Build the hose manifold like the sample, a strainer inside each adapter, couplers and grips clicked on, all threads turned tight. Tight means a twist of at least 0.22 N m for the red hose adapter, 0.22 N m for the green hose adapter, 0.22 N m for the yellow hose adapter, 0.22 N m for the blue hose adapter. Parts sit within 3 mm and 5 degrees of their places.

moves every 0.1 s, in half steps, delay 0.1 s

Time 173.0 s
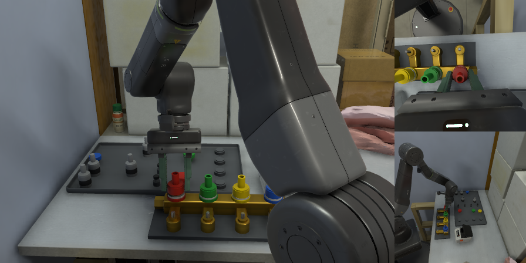C524 R487606413500597474400500500047e505475375

hold
hold
R502498498508500501500
R502498500522500500500
R502496500530500499500
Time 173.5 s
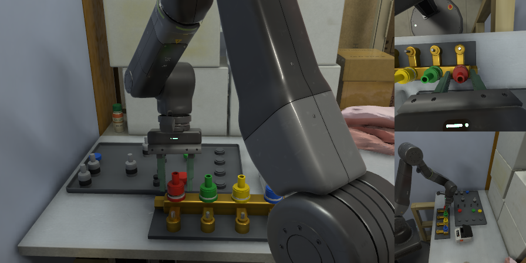C524 R487606413500598478400500501047e505474374

R502496500535500500500
R500498500527500502500
R500498498512500500500
R500500500504500499500
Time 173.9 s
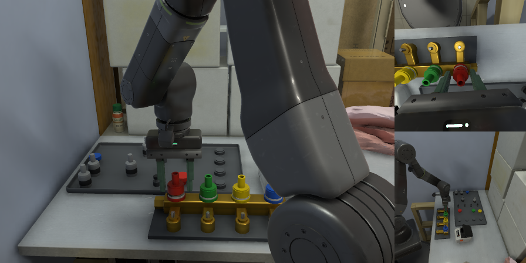C524 R487605413500600499400500501047e506470366

hold
hold
R502498500500500500460
R502498500500500500460
R502498498500500500460
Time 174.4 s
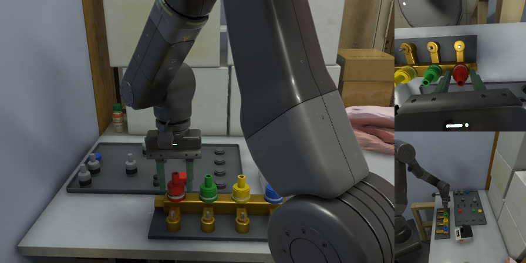C524 R487605413500600500400500501047e506470365

R502500498500500500460
R502500498500500500490
R502500498500500500490
R502500498500500500490
R502504498
R502504498500524500500
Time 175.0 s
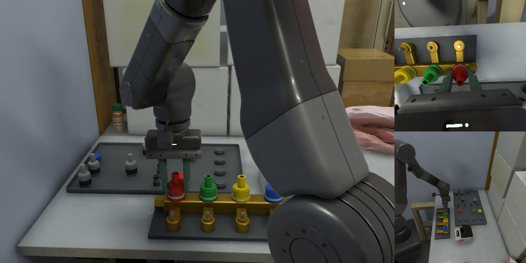C524 R487605413500600500400500501035e506470365

R502506498500568500500
R502506498500598500500
R502506498500608500500
R502504498500610500500
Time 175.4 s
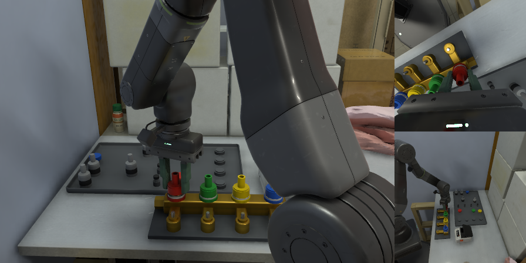C524 R487605413500600500414500551035e506470365

R502504498500610500500
R502504498500610500500
R502504498500610500500
R502504500500610500500
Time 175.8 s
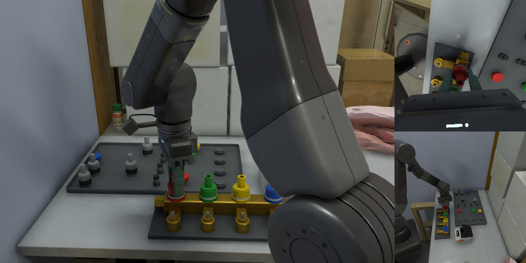C524 R487605413500600500479500598035e506470365

R500504500500610500500
R500504500500610500500
R500504500500610500500
R500504500500610498500
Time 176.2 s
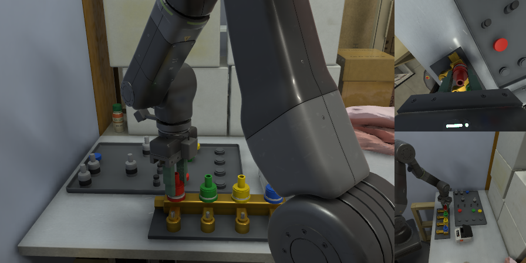C524 R487605413499600500558500582035e506470365

R502504500500610498500
R502504502500610498500
R502504502500610498500
R502504502500610498500
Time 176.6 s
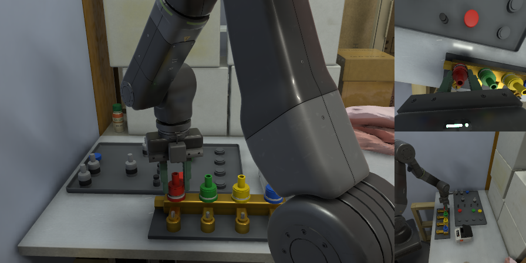C524 R487606413499600500599501513035e506470365

R502504502500610498500
R502504502500610498500
R504504501500610498500
R504502501500610498500
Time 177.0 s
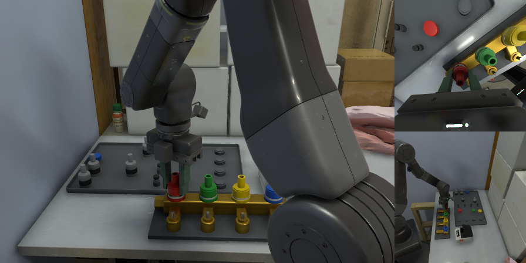C524 R486606413499600501577501436035e506470365

R504502501500610498500
R504502499500610498500
R504502499498610498500
R504502499498610498500
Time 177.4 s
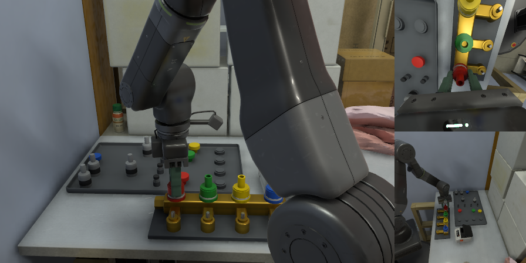C524 R486606413500600501505501400035e506470365

R504502499498610498500
R504502499500584500500
R504502499500540500500
R504502499498512500500
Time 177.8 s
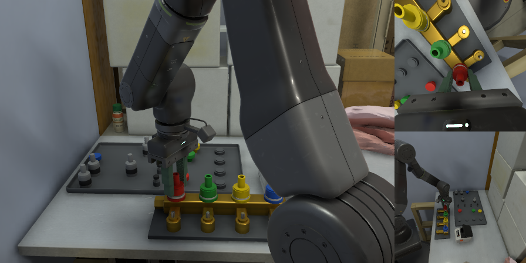C524 R486606413500600500442500419035e506470365

hold
hold
R504502499500500500512
hold
hold
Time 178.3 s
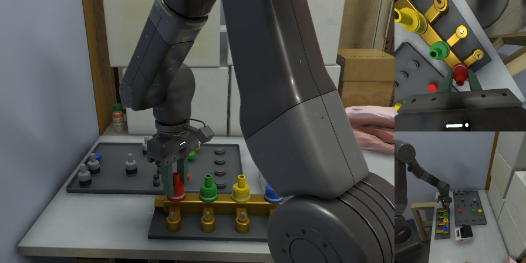C524 R486606413500600500440500420035e506470365

hold
hold
hold
R502498498500474500500
R502498498500430500500
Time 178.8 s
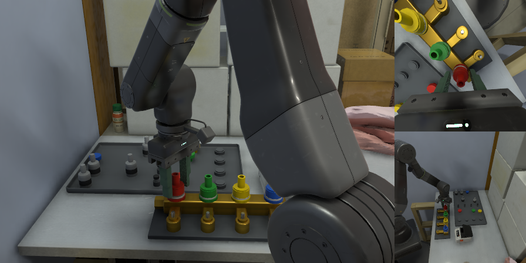C524 R487606413500600500440500420047e506470366

R500500498500402500500
R500500500500392500500
R502500500498390500500
R502498500498390500500
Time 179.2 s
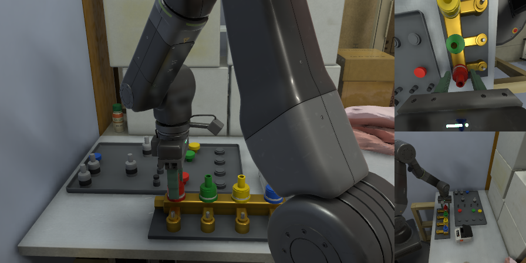C524 R487606413500600500501500400047e506470365

R500498500500390500500
R500498498500390500500
R502500498500390500500
R502500500500390500500
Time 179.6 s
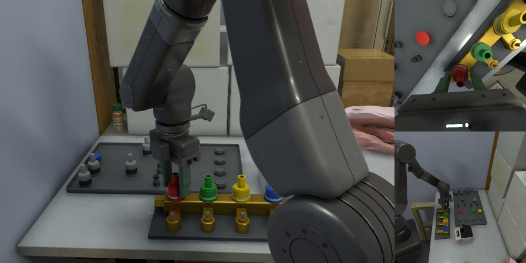C524 R487606413501600500575500434047e506470365

R502498500500390500500
R502498500500390500500
R502500498498390500500
R500500498498390500500
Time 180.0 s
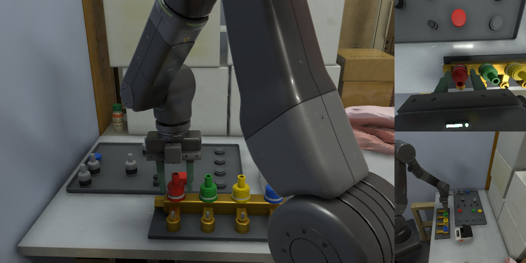C524 R487606413500600501599500511047e506470365

R500500500500390500500
R502498500500390502500
R502498498500390500500
R502498498500390500500
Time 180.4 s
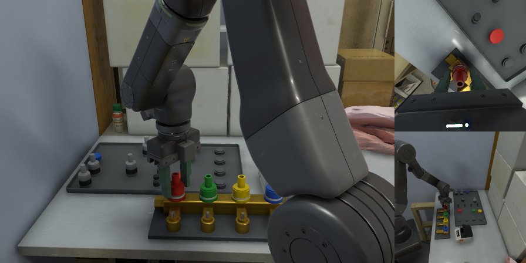C524 R487606413500600500558500581047e506470366

R500500498500390500500
R500500500500390500500
R502500500500390500500
R502498500500390500500
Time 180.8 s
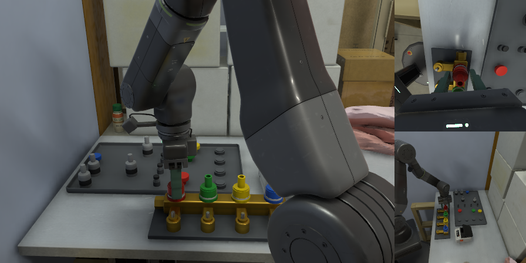C524 R487606413500600500479500598047e506470366

R502498498500390500500
R500498498500390500500
R500500500498390500500
R502500500498390500500
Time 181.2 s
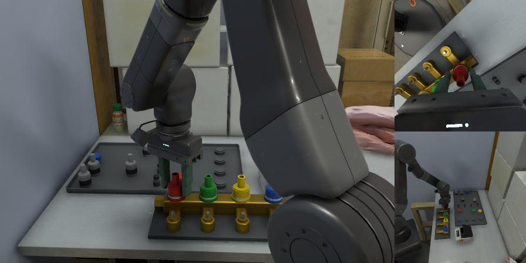C524 R487606413500600500413500550047e506470365

R502498500500390502500
R502498498500390502500
R502500498500416500500
R500500500500460500500
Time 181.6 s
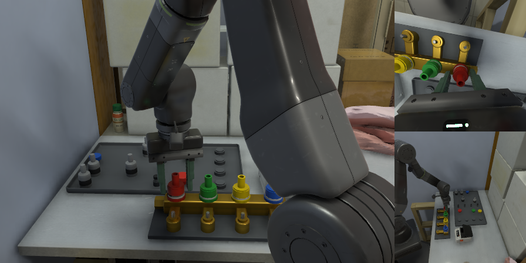C524 R487606413500600500405500469047e506470366

R500498500
hold
hold
R502500498500500500460
R502500498500500500460
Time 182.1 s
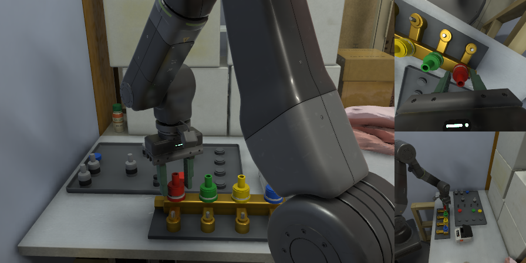C524 R487606413500600500412500453047e506470366

R502498500500500500460
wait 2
R500500498
hold
R502500498500500500460
R502500500500500500490
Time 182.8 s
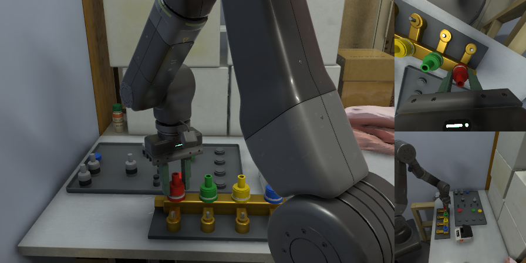C524 R487606413500600500412500453035e506470366

R502498500500500500490
R502498500500526500490
R502500500502570500500
R502498500502600500500
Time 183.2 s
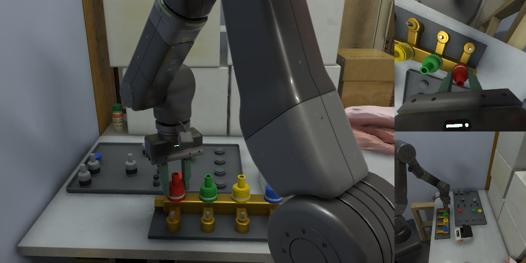C524 R487606413500600499406500467035e506470366

R502498500500608500500
R502498500500610500500
R502498500502610498500
R502498500500610498500
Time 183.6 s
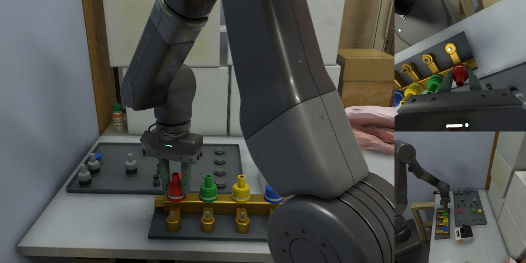C524 R487606413500600499411500546035e506470366

R502498500500610500500
R502498500500610498500
R502498500500610498500
R502498500500610498500
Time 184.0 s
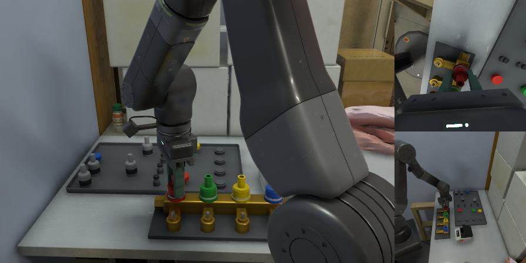C524 R487606413499600500475500597035e506470366

R502498500500610498500
R502498500500610498500
R502498500500610498500
R502498500500610498500
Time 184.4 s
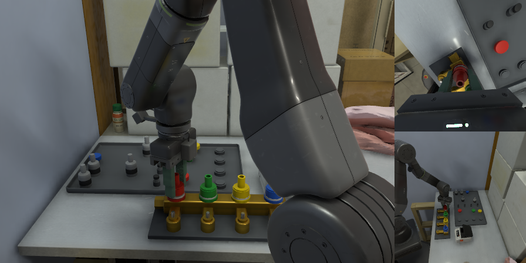C524 R487606413499600500555500584035e506470366

R502498500500610500500
R502498500500610500500
R502498500500610500500
R502498500500610500500
